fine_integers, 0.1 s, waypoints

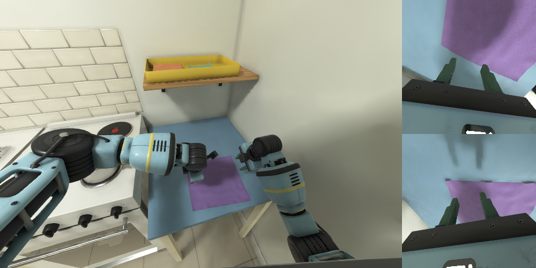R 542 -213 886, 36 17 -92, -89 -22 -39, 46. L 499 16 884, 34 8 -94, -91 -21 -35, 54. Base. Head -3 40. Camera 148 -4 1408, 76 -4 -64, -5 -100 0
54203,-21273,88590,-21890,16903,-2565,4604,49863,1593,88423,-22247,17645,-3157,5410,0,0,0,-482,7003

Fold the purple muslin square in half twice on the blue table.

51247,-21655,88683,-21526,16587,-2986,5104,46539,1119,88698,-21867,17474,-3728,6511,-70,-16,-1,-475,6999
